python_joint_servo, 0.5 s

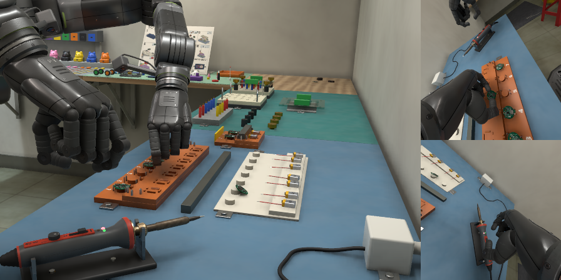R joints 114 69 -101 129 63 -71 65, 467 -257 892, 0 0 -100, 100 0 0, 15, tips 17 26 107, 18 68 108, 6 43 74, -10 40 66, -22 39 60. L joints 112 37 -116 108 105 -35 -13, 455 45 812, -4 1 -100, -26 97 2, 9, tips 18 -29 107, 18 -63 107, 7 -44 66, -10 -42 58, -22 -41 53. Torso joints 187. Base. Camera 726 -719 1066, -22 94 -25, 97 23 3
right.servo_j([1.992, 1.199, -1.760, 2.243, 1.098, -1.245, 1.137])
right.gripper.move(0.015)
right.move_thumb(0.017, 0.026, 0.107)
right.move_index(0.018, 0.068, 0.108)
right.move_middle(0.006, 0.043, 0.074)
right.move_ring(-0.010, 0.040, 0.066)
right.move_little(-0.022, 0.039, 0.060)
left.servo_j([1.956, 0.642, -2.021, 1.883, 1.831, -0.606, -0.227])
left.gripper.move(0.009)
left.move_thumb(0.018, -0.029, 0.107)
left.move_index(0.018, -0.063, 0.107)
left.move_middle(0.007, -0.044, 0.066)
left.move_ring(-0.010, -0.042, 0.058)
left.move_little(-0.022, -0.041, 0.053)
torso.move(0.187)
base.move(0.000, 0.000, 0.000)

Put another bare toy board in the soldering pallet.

right.servo_j([1.992, 1.198, -1.761, 2.242, 1.098, -1.246, 1.137])
right.move_little(-0.021, 0.039, 0.059)
left.servo_j([1.987, 0.651, -2.097, 2.004, 1.672, -0.507, -0.087])
left.gripper.move(0.000)
left.move_thumb(0.017, -0.031, 0.105)
left.move_index(0.018, -0.059, 0.106)
left.move_middle(0.007, -0.045, 0.066)
left.move_little(-0.021, -0.041, 0.053)
